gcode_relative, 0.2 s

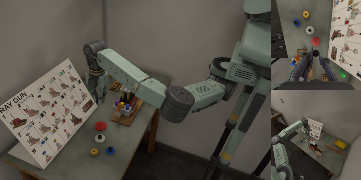R 690 273 944, -1 0 -100, 100 8 -1, 16. Base. Camera 244 870 1571, 33 -72 -61, -89 -45 6

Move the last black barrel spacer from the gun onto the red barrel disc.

G91 G1 X-0.1 Y0.4 Z-46.0 A0.0 B0.0 C0.0 S12.5
